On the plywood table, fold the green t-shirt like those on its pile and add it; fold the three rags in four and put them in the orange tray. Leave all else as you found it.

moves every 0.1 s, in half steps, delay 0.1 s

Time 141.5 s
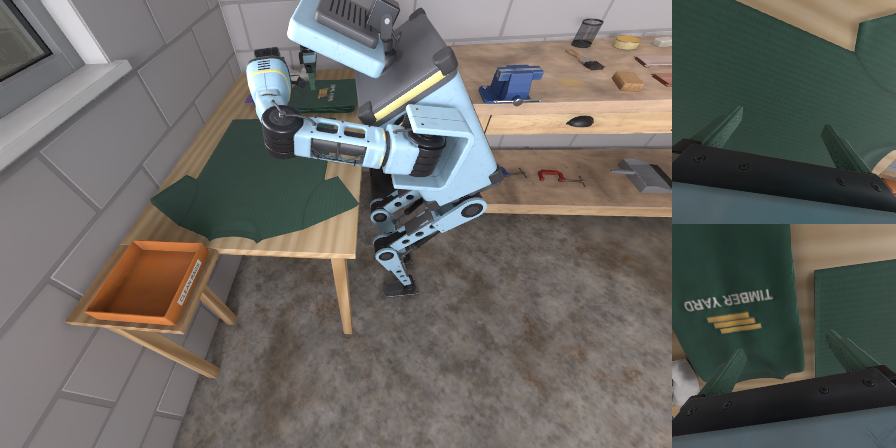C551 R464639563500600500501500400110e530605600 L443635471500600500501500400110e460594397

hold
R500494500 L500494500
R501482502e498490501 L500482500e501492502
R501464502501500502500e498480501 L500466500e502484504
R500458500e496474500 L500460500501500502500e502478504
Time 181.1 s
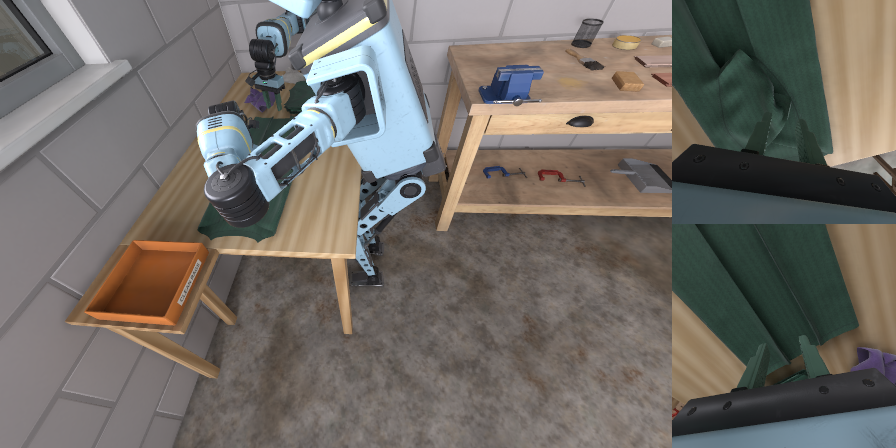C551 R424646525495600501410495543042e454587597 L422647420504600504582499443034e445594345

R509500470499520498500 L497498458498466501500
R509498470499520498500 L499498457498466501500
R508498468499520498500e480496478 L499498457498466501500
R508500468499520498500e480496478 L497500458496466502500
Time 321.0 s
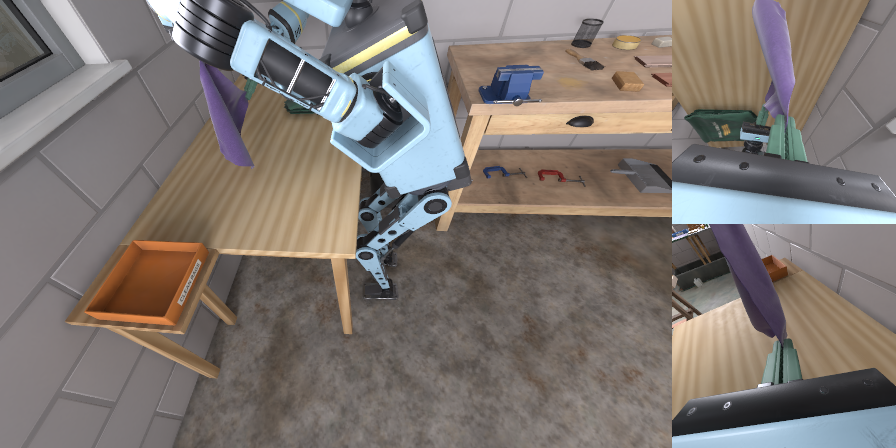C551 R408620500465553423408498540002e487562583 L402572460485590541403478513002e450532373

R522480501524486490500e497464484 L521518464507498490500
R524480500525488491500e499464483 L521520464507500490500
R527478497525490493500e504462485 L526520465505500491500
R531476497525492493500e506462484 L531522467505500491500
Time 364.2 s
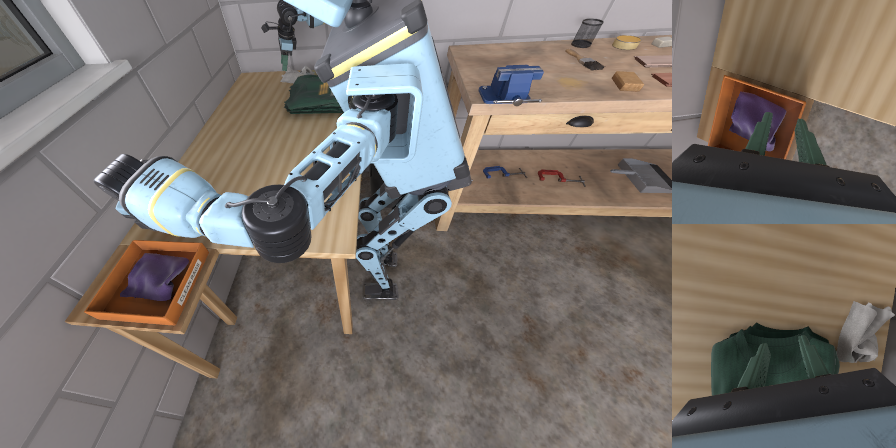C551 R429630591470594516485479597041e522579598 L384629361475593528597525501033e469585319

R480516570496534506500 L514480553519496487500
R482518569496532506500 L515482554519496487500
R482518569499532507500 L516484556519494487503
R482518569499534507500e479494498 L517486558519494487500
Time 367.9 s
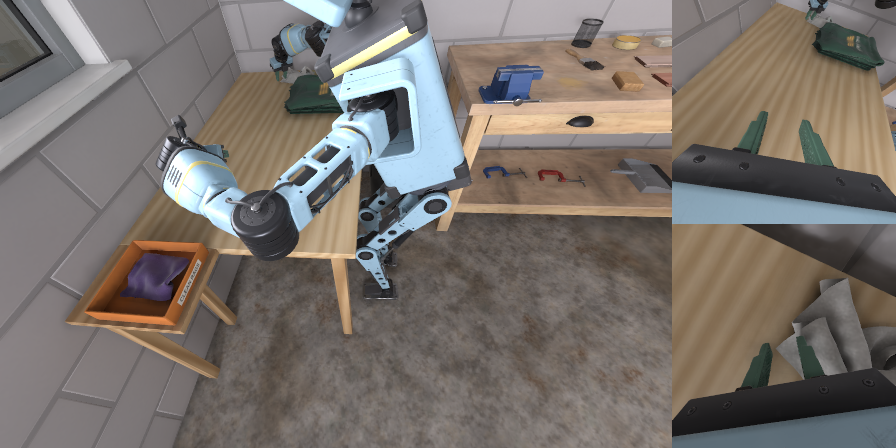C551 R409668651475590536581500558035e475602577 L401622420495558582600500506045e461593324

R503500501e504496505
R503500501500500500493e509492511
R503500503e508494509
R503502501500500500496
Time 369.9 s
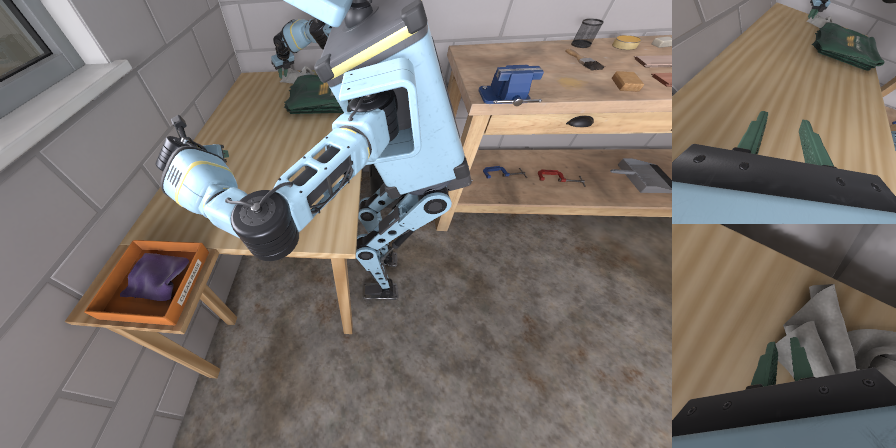C551 R411666653474589536581500558019e481597582 L401621420495558582600500506045e461593324

R490488491507500506500
hold
hold
hold
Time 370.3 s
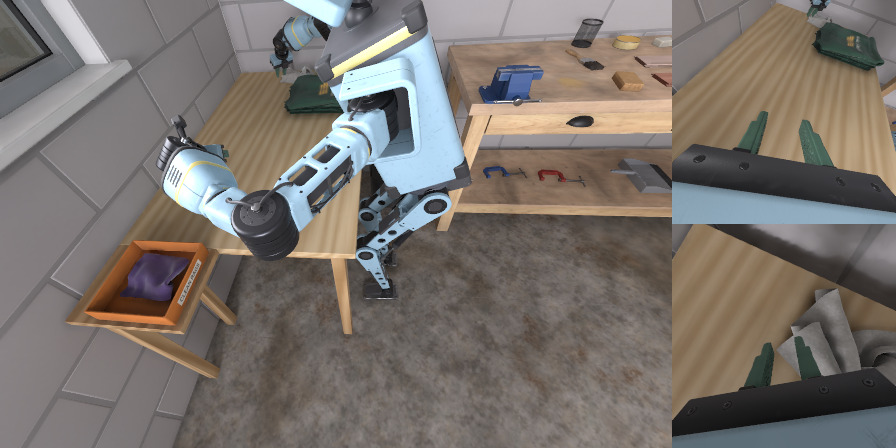C551 R410663651471587541581500558030e485592586 L401621420495558582600500506045e462593324

R496506495
R492510492501500497495
R490518491502500495500
R488524492501500493500
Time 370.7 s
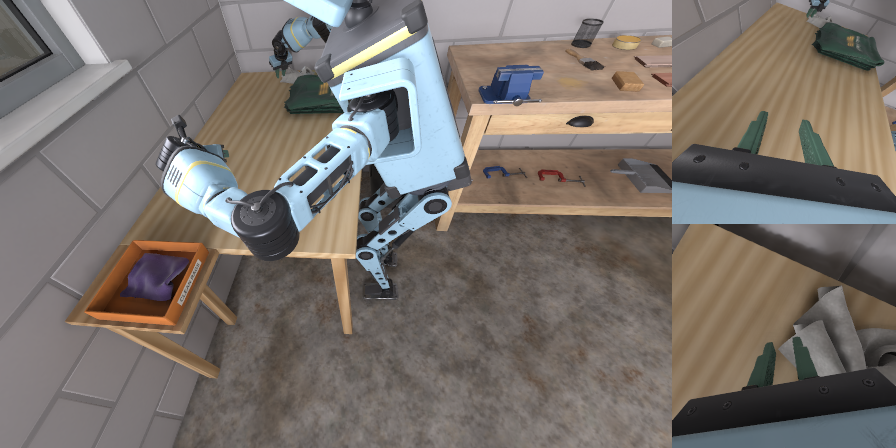C551 R409665650472587541581499558025e484593585 L401621420495558582600500506045e461593324

R491524495
R497522499
R501516502
R500512500
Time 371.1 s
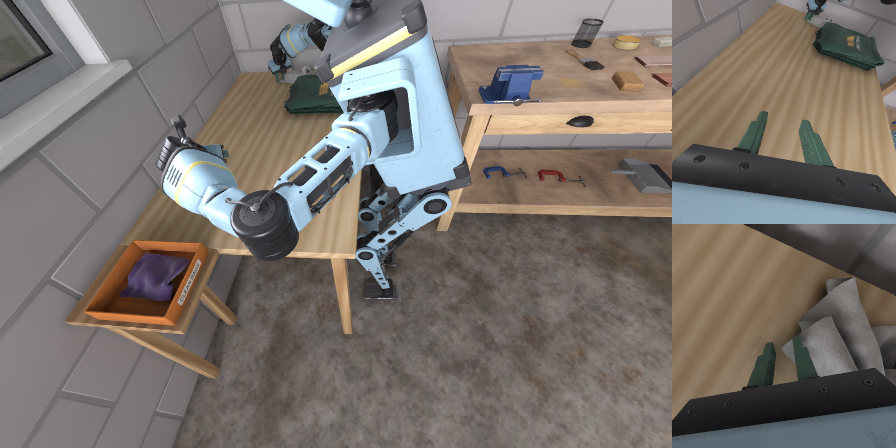C551 R407670650475588541581496558025e479598580 L401622420495558582600500506045e461593324

R499508498
hold
hold
hold
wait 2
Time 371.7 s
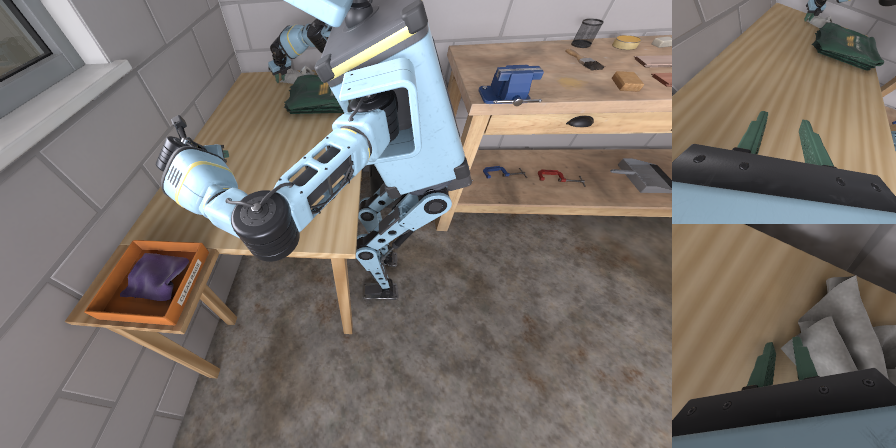C551 R407670650475587542582496558025e478600579 L401622420495558582600500506045e461593324

Re505510502
hold
hold
R500500500e509504505
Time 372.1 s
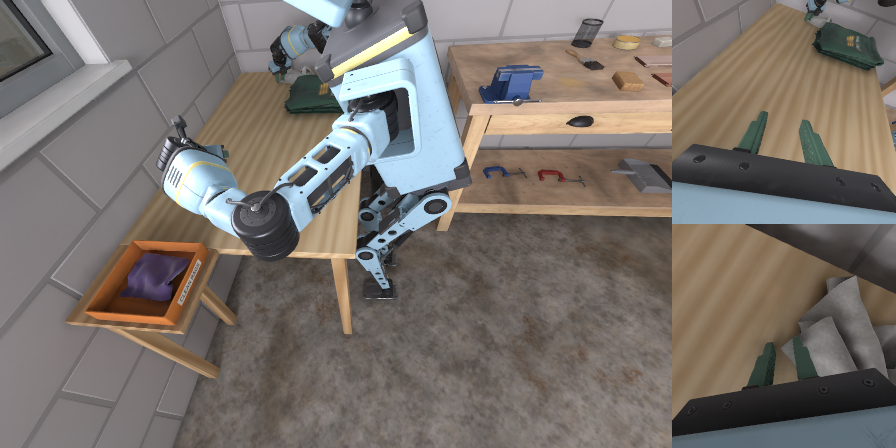C551 R407670650475587542582496558025e478600580 L401622420495558582600500506045e461593324

R500496500e511500506
R502492504
R499490507
R498496510
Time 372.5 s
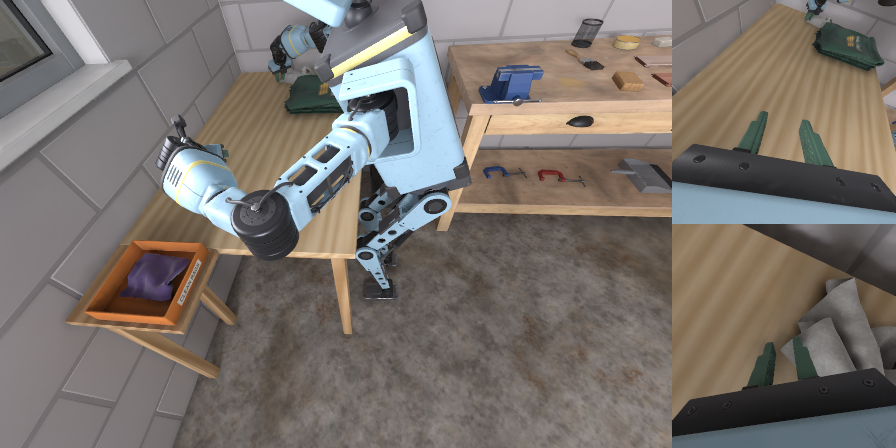C551 R408669650475588541581496558025e479600580 L401621420495558582600500506045e461593324

R499504507e465520465
R501510502e479516477
R502512499e494510492
Re499504498
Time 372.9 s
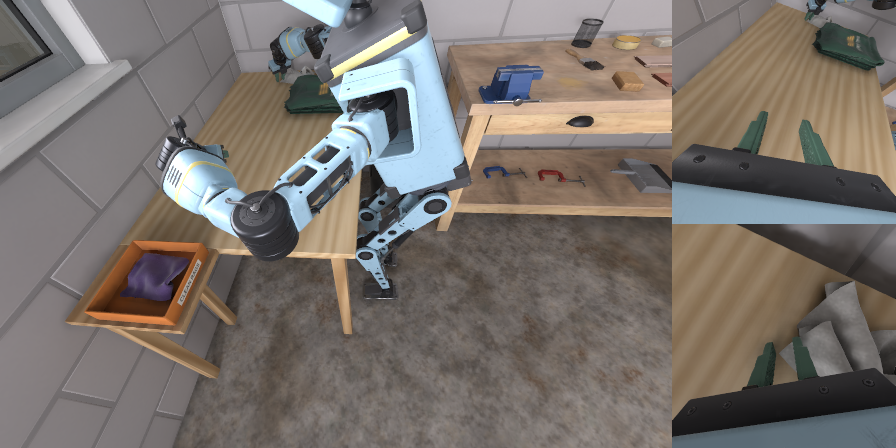C551 R407670651475588541581497558025e474604575 L401622420495558582600500506045e461593324

R503506501500500500497
Re498504495
R503506501500500500497
R503508501
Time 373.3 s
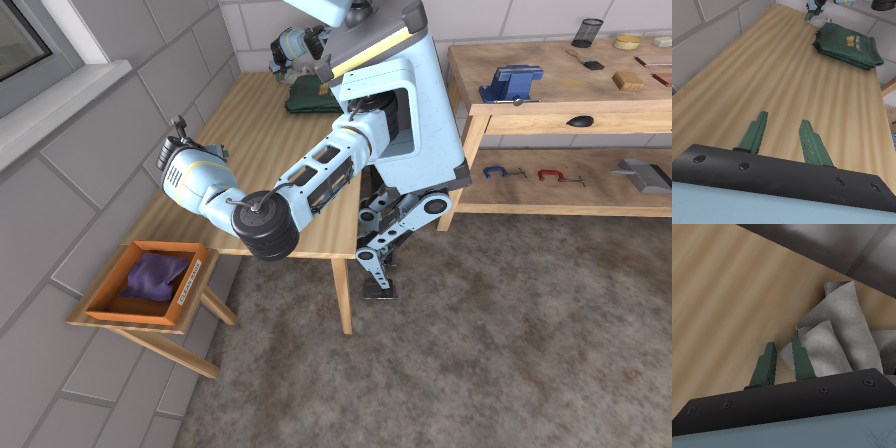C551 R408670651474587541581496558020e473604574 L401621420495558582600500506045e461593324

R504508500500500500497
R505508502e510500513
R504508500497500499497e517494519
R504508500e515496515
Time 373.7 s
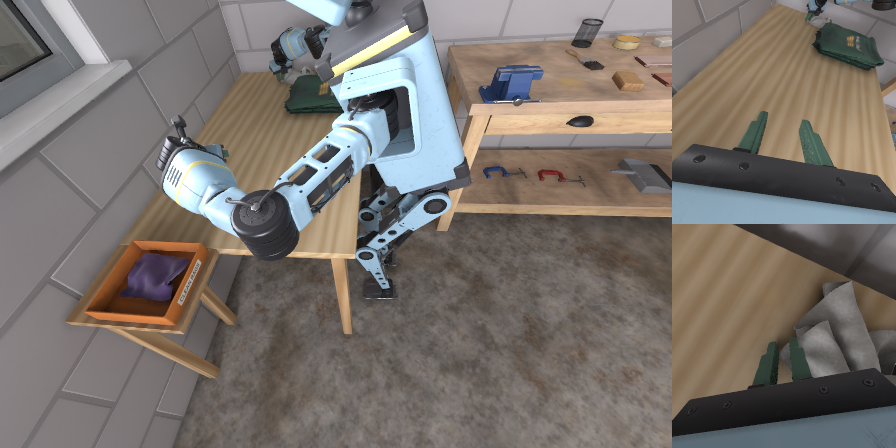C551 R408670652474587542582496558013e474604575 L401622420495558582600500506045e462592324

R503508501500500500493e508498509
R504506505500500500493e499504498
R506506504498500501495e490512491
R506506504
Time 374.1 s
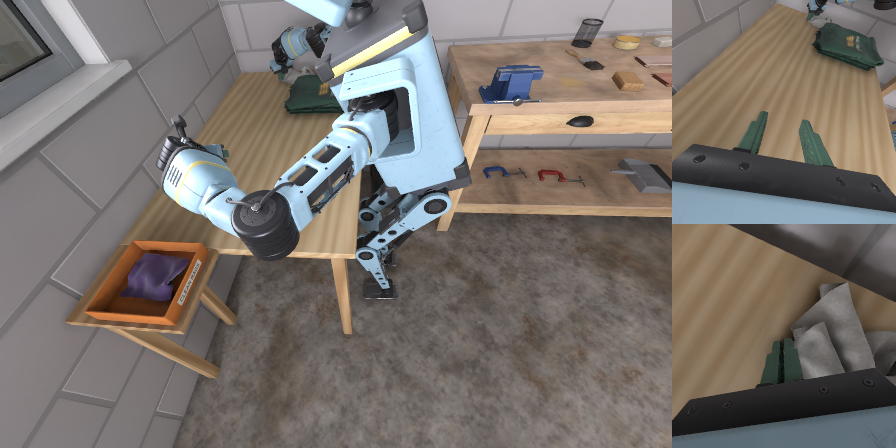C551 R409670652474587542582497558004e476603577 L401621420495558582600500506045e462593324

hold
hold
hold
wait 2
R503494501501500497500e525482526
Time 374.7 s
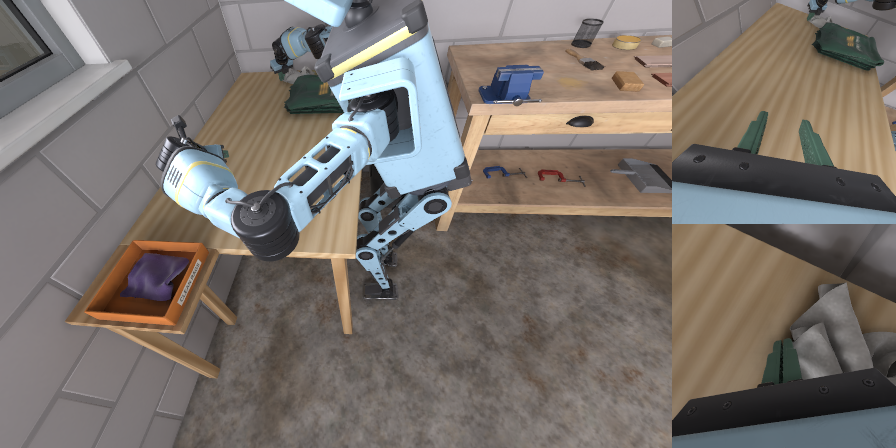C551 R409670653474587541582497558001e475604576 L401622420495558582600500506045e462593324

R508486499e551460552
R516474497
R517462495498500501500
R515456495496498502500
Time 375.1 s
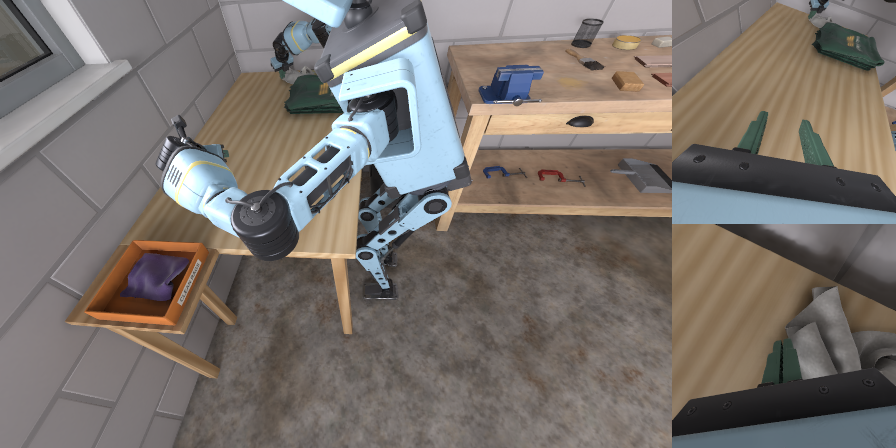C551 R411666653475587542582496558001e483597584 L401621420495558582600500506045e461593324

R514458498496498502500
R513458501496496502500
R511458500
R509462500496498502500
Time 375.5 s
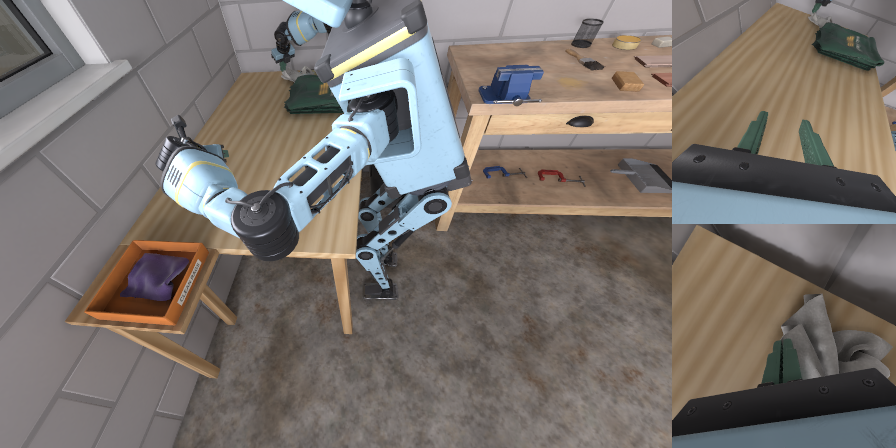C551 R414656652473588539580498560001e492590590 L401621420495558582600500506045e461593324

R509468500
R507474501498498501500
R504482500
hold
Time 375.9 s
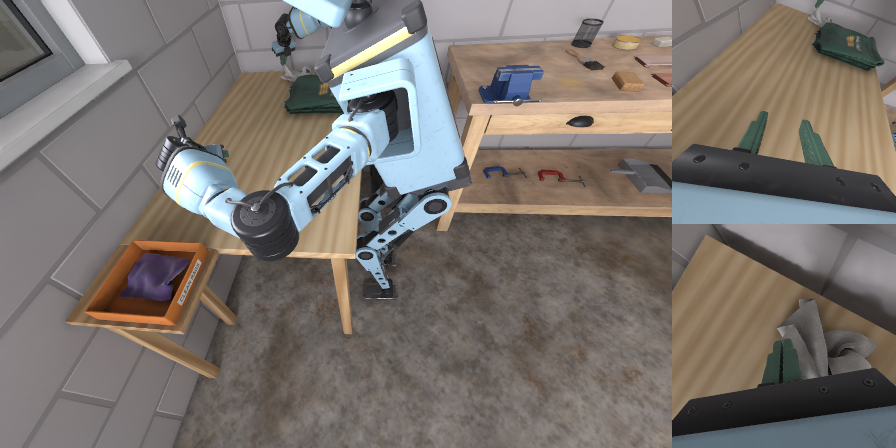C551 R416650652472588538580500561001e496586592 L401621420495558582600500506045e461593324

R500498500
hold
hold
R503486501
R507470501500498500500
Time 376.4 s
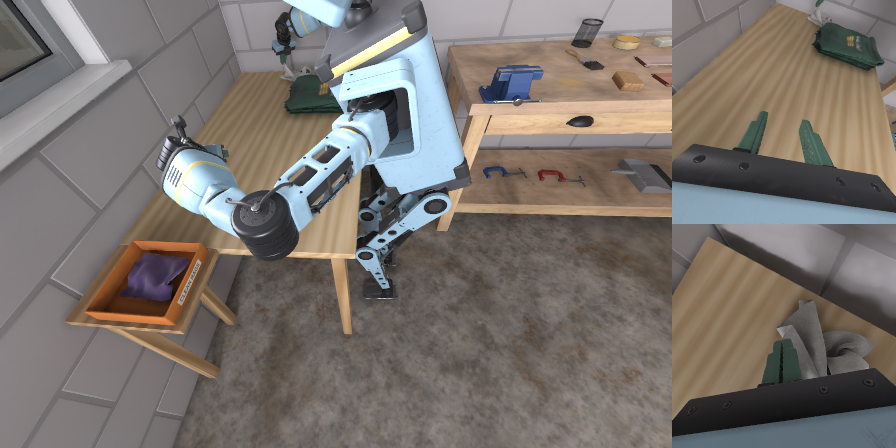C551 R416649652472588537579500561001e497586592 L401621420495558582600500506045e461593324

R511452500501498502500
R513440499501498502500
R511434500501498502500
R509434500501498502500
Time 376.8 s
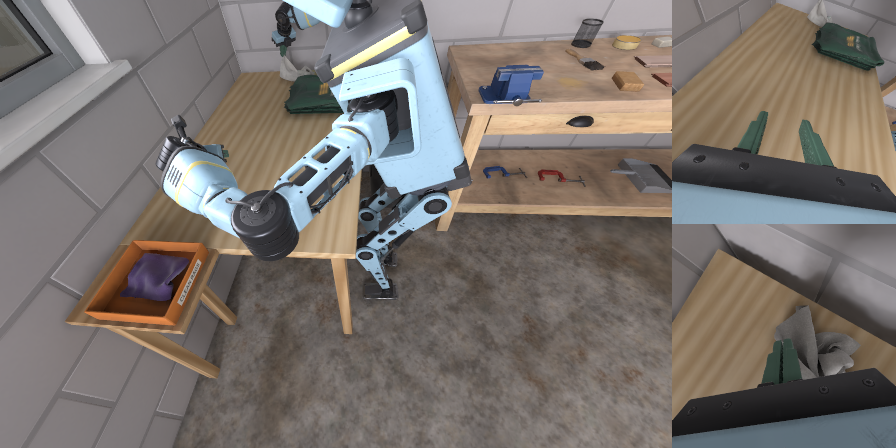C551 R418637652470588538579500562001e501583594 L401621420495558582600500506045e461593324

R507434501503498501500
R504434500503496501500
R502434499e507476501
R499434498501498502500e503476497
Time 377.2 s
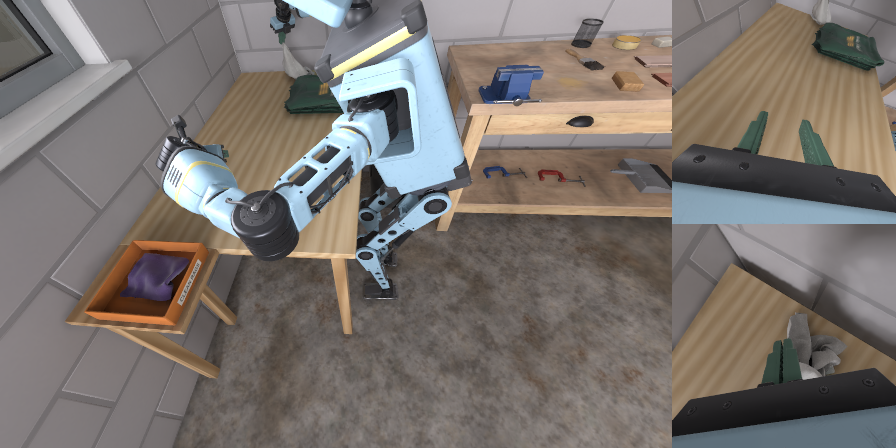C551 R420623653468587538577500564001e505579595 L401621420495558582600500506045e461593324

R495434498503496503500e499478498
R494434501503496503500
R493432499
R491434495503496501500
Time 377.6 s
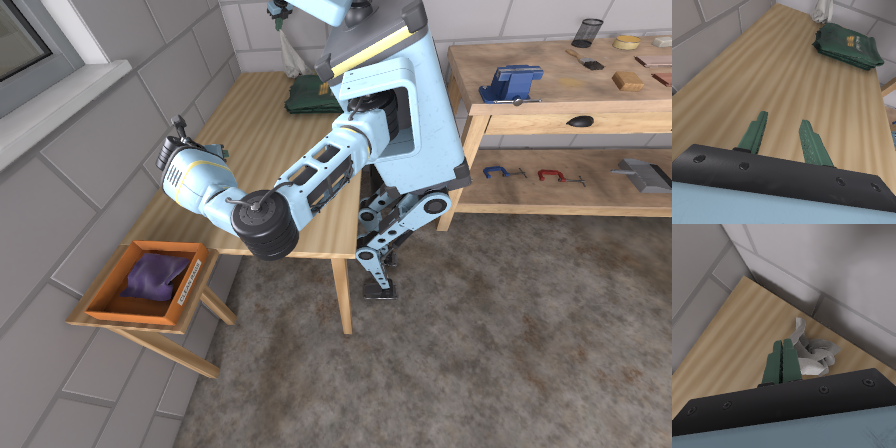C551 R419608652466585539576500565001e505574594 L401621420495558582600500506045e462593324

R489434494503496503500
R487434495503496503500
R487434495503496503500
R486436493503496503500
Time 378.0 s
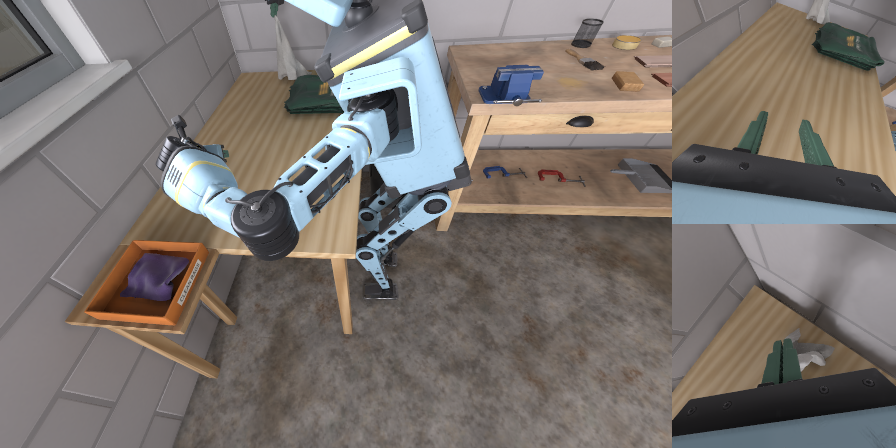C551 R416594651463584540574500568001e502569592 L401621420495558582600500506045e461593324

R483436492501496502500
R483434490501494502500
R480436485501492502500
R478440479500490500500
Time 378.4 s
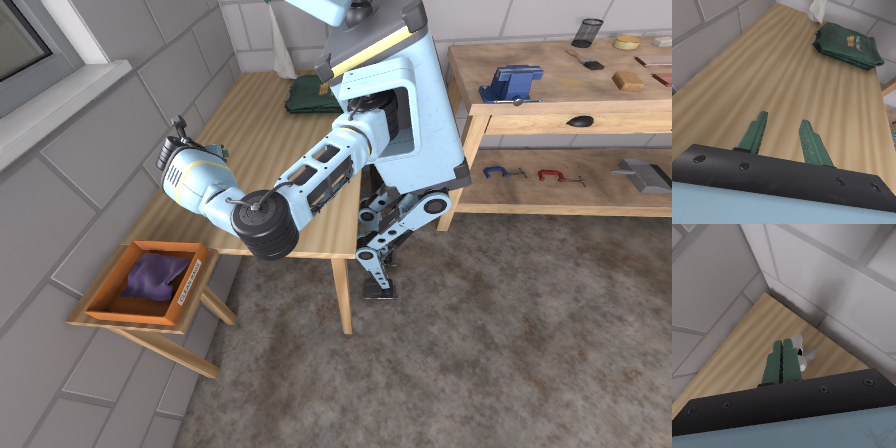C551 R413580649461583539571500570001e496563589 L401622420495558582600500506045e462593324

R476442476500490500500
R474444470500490500500
R474448466500490500500
R472450462502490499500
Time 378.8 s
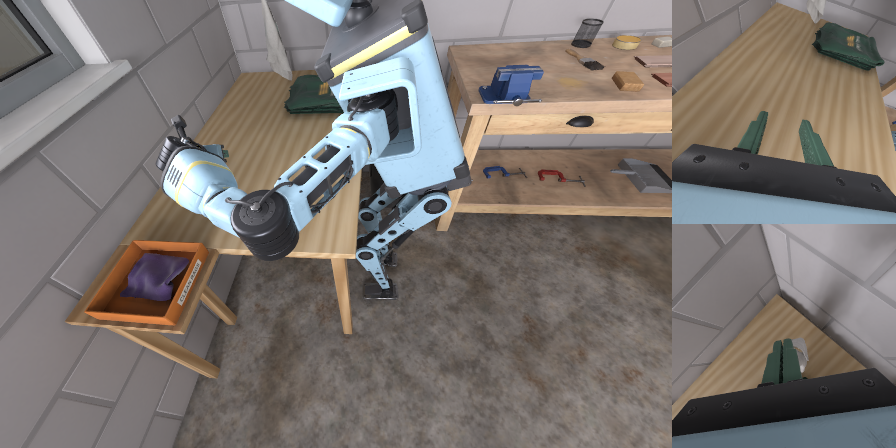C551 R408567643458583536565501576001e487555581 L401621420495558582600500506045e461593324

R473458457502490499500
R473468449500488500500
R477478442500486500500
R482488438499486498500
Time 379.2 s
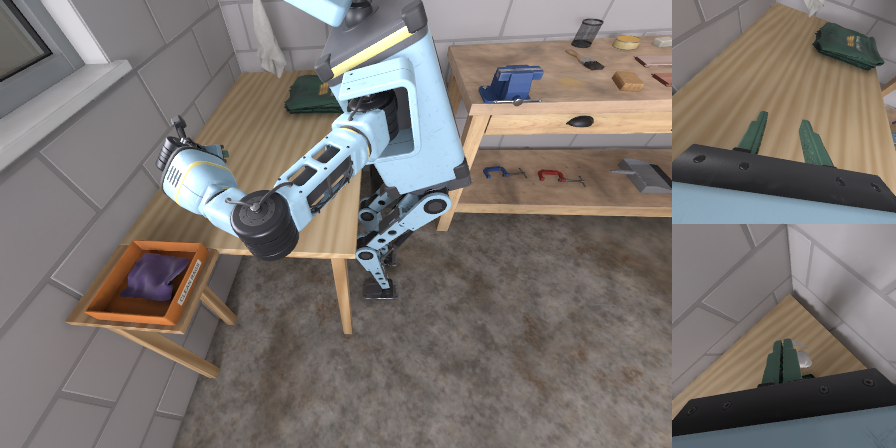C551 R402559633455583533559500581001e481550574 L401622420495558582600500506045e461593324

R483492436497486497500
R484494433497486497500
R483494431497486499500e517496508
R485496432499488498500
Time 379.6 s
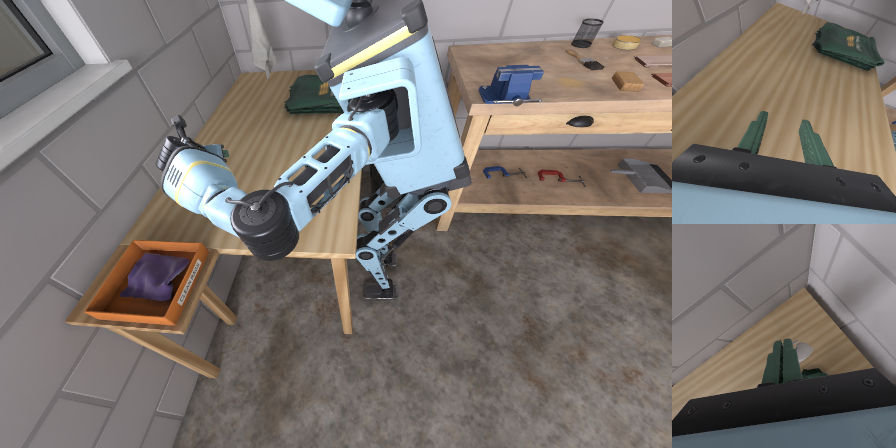C551 R398557619454584527550500586001e485550577 L401622420495558582600500506045e462593324

R490496432499488498500
R490496432499488498500
R490496432497488499500
R490498432497490497500
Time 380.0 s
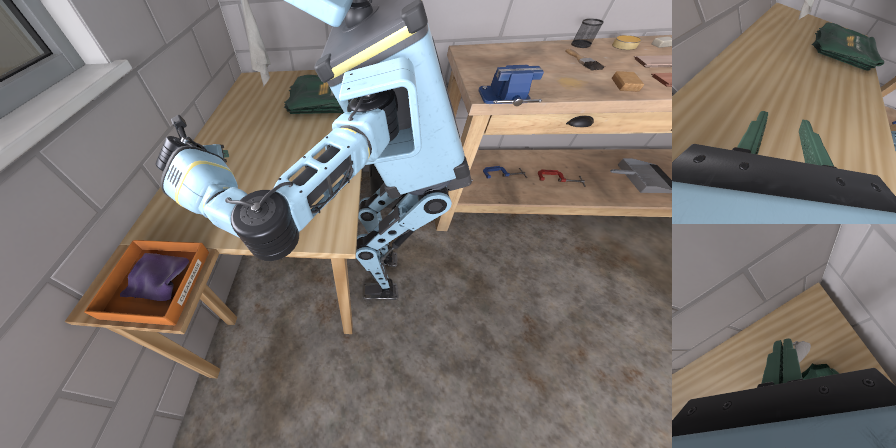C551 R396557604452585523543499590001e487549578 L401621420495558582600500506045e461593324

R492498432498490496500
R492498432499488498500
R494498431499488498500
R496498432499488498500
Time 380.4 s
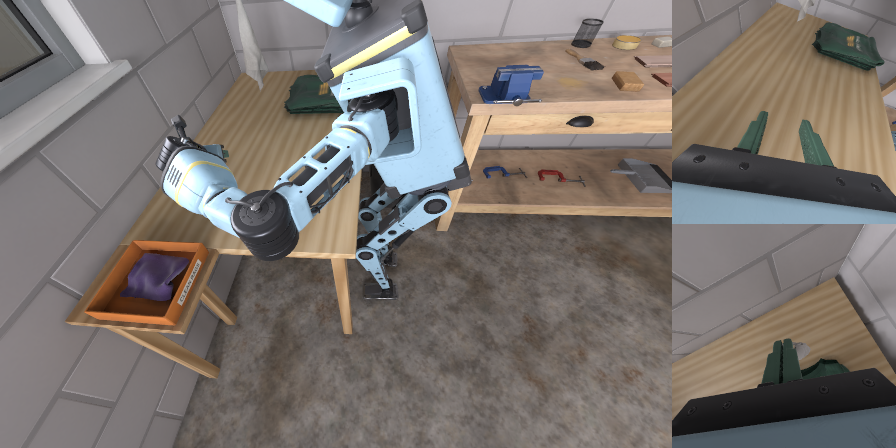C551 R394556589452586518535500594001e487549578 L401621420495558582600500506045e461593324

R496498432499488498500
R499500433499488498500
R501500432501486497500
R501500432503484497500e495488489
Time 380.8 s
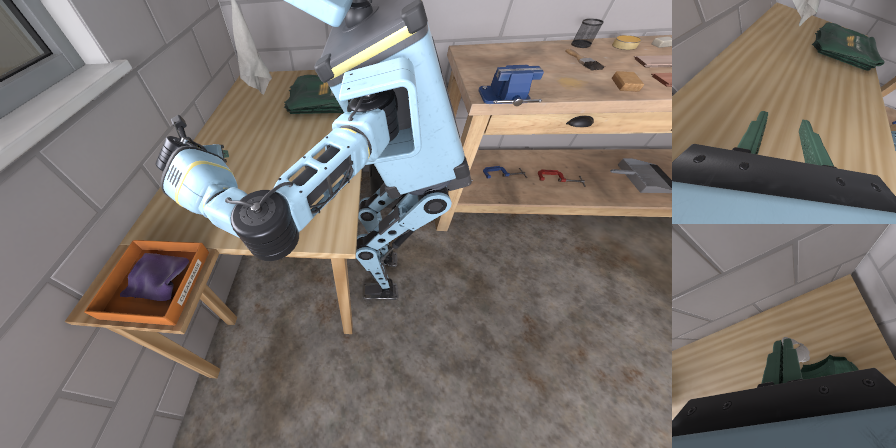C551 R393556575452586514527499596001e486549577 L401621420495558582600500506045e461593324

R501502432505484496500
R501502432505484496500
R501502432505484496500
R501504434505484496500
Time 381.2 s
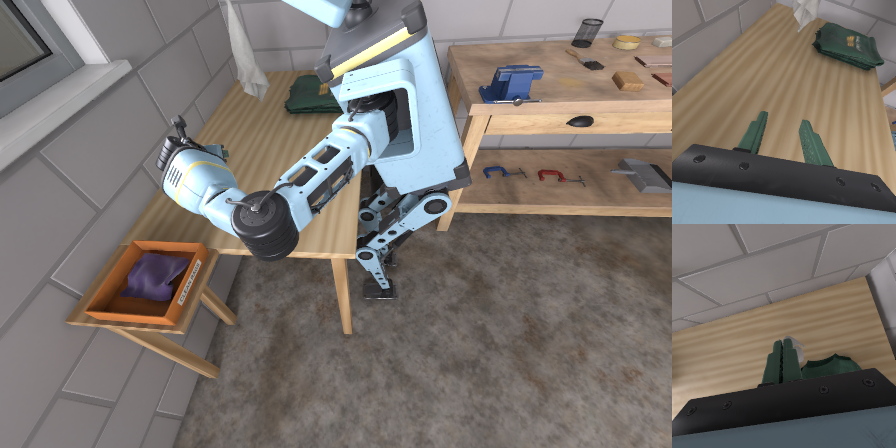C551 R394556560453587511515495599001e485547575 L401621420495558582600500506045e461593324

R503506433503484497500
R503506433504484498500
R503506433505484498500
R505506432505484496500
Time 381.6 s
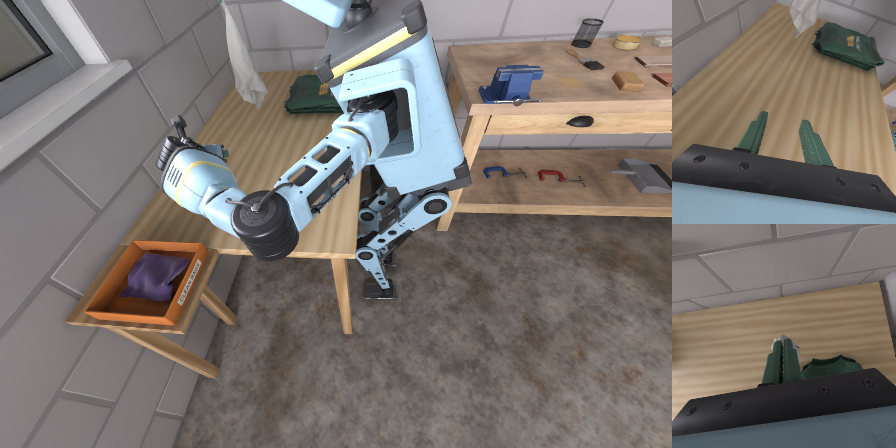C551 R394558545453588509503492600001e482545572 L401621420495558582600500506045e461593324

R505508432505484496500
R505508432503484497500e489486481
R508508433503484497500e489486481
R509506435505486498500
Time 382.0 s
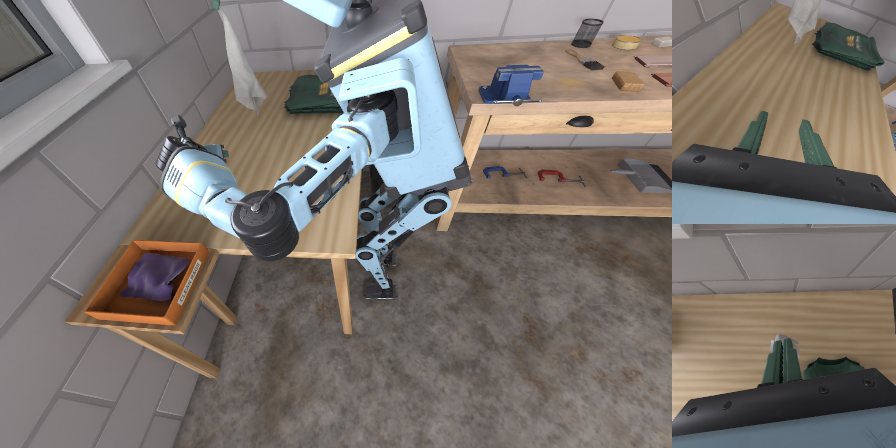C551 R395559530455589506491489599001e479544568 L401621420495558582600500506045e461593324

R508510444505486498500
R508506453503488497500
R506504464501492497500
R506504473502494499500
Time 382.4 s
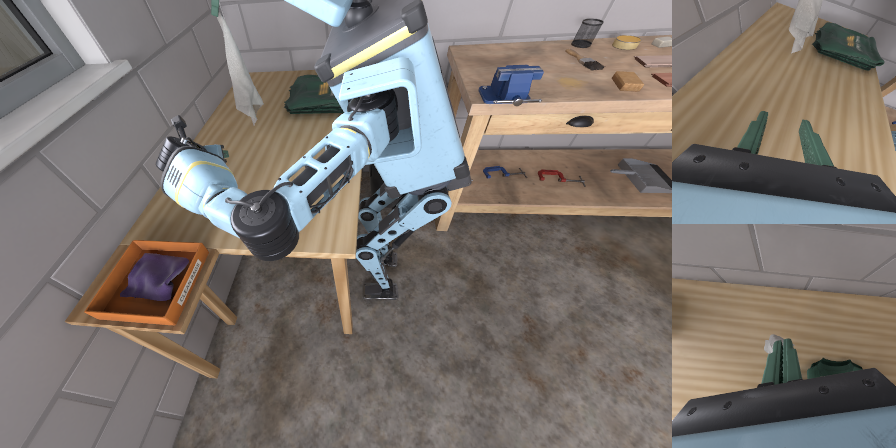C551 R397561519457590505482486597001e476542563 L401622420495558582600500506045e461593324

R502502486
R500500496
hold
hold
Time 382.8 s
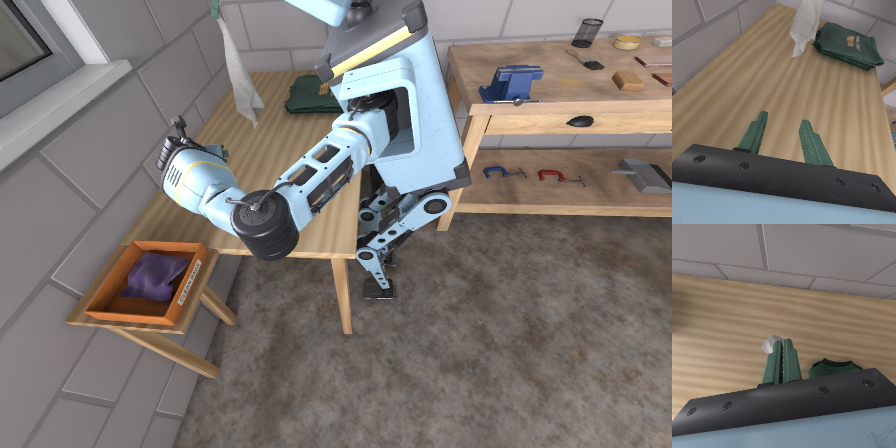C551 R398561516457590505480485597001e475541562 L401621420495558582600500506045e462593324

hold
hold
hold
hold
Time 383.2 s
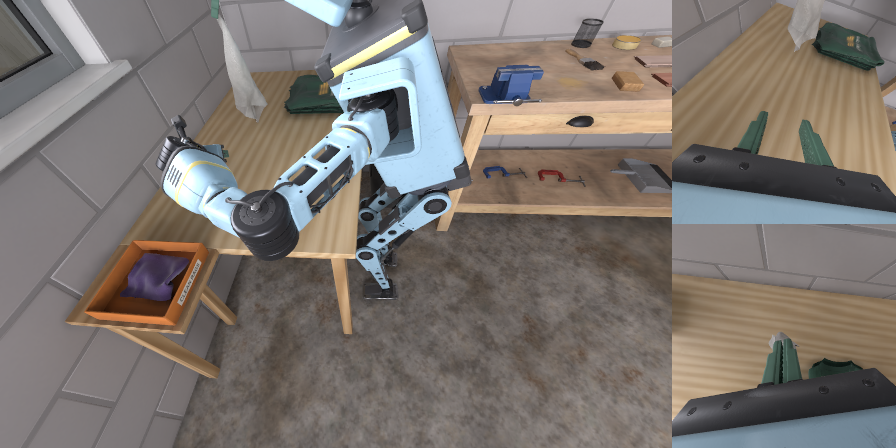C551 R398561516457590505480485597001e475542562 L401621420495558582600500506045e462593324

hold
hold
hold
hold
